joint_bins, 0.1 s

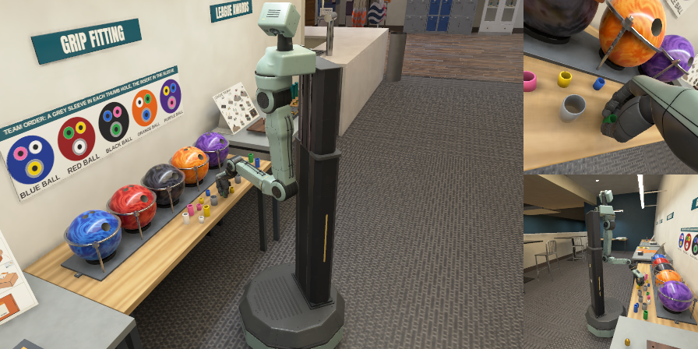R joints 64 -13 111 -6 -61 9, 260 -370 16, 0 0 -100, 30 -95 0, 17, tips 20 36 149, 31 66 150, 8 77 150, -13 48 80. Torso joints 660. Base. Camera 552 1426 1100, -24 -85 -48, -96 29 -4

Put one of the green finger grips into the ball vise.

128 128 128 128 128 128 26 128 132 127 127 130 127 128 126 127 128 128 128 128 128 128 128
